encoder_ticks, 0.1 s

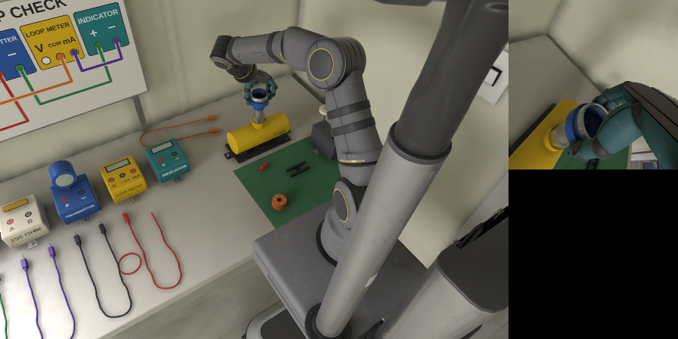R joints 17 39 31 83 -56 79 120, 540 -59 188, 0 2 -100, -1 -100 -2, 52, tips 13 6 104, 18 71 106, 3 71 106. Torso joints 579. Base. Camera -177 400 882, 54 -34 -77, -52 -85 0
2236,2494,2402,2987,1413,2952,3414,52,13,6,104,18,71,106,3,71,106,579,0,0,2048

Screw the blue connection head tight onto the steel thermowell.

2153,2670,2342,2660,1541,3235,3651,37,15,16,104,17,66,105,4,66,105,580,0,0,2048
